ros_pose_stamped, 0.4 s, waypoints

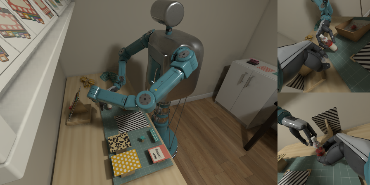R 460 8 893, 14 88 -45, 99 -15 1, 25, tips 16 26 124, 21 66 125, 4 66 126. L 512 80 916, 0 0 -100, 6 100 0, 17, tips 15 -29 124, 23 -61 126, 6 -61 125. Base. Camera 490 807 1550, -25 -77 -59, -96 29 3
right_pose: {position: {x: 0.4604, y: 0.0078, z: 0.8929}, orientation: {x: -0.644, y: -0.558, z: -0.400, w: 0.337}}
right_gripper: {position: 0.0249}
right_thumb: {thumb_x: 0.0155, thumb_y: 0.0259, thumb_z: 0.1242}
right_index: {index_x: 0.0210, index_y: 0.0658, index_z: 0.1251}
right_middle: {middle_x: 0.0041, middle_y: 0.0658, middle_z: 0.1255}
left_pose: {position: {x: 0.5125, y: 0.0801, z: 0.9160}, orientation: {x: 0.029, y: 1.000, z: 0.001, w: 0.000}}
left_gripper: {position: 0.0169}
left_thumb: {thumb_x: 0.0154, thumb_y: -0.0288, thumb_z: 0.1242}
left_index: {index_x: 0.0235, index_y: -0.0609, index_z: 0.1257}
left_middle: {middle_x: 0.0056, middle_y: -0.0605, middle_z: 0.1255}
base: {forward: 0.0000, left: 0.0000, turn_left: 0.000}

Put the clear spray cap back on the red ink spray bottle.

right_pose: {position: {x: 0.4602, y: 0.0078, z: 0.8931}, orientation: {x: -0.644, y: -0.557, z: -0.399, w: 0.339}}
right_gripper: {position: 0.0104}
right_thumb: {thumb_x: 0.0173, thumb_y: 0.0529, thumb_z: 0.1152}
right_index: {index_x: 0.0199, index_y: 0.0495, index_z: 0.1196}
right_middle: {middle_x: 0.0049, middle_y: 0.0558, middle_z: 0.1215}
left_pose: {position: {x: 0.4854, y: 0.0292, z: 0.9802}, orientation: {x: 0.087, y: 0.996, z: 0.001, w: 0.000}}
left_gripper: {position: 0.0016}
left_thumb: {thumb_x: 0.0165, thumb_y: -0.0454, thumb_z: 0.1192}
left_index: {index_x: 0.0221, index_y: -0.0529, index_z: 0.1233}
left_middle: {middle_x: 0.0056, middle_y: -0.0516, middle_z: 0.1215}
base: {forward: -0.0001, left: 0.0001, turn_left: 0.000}
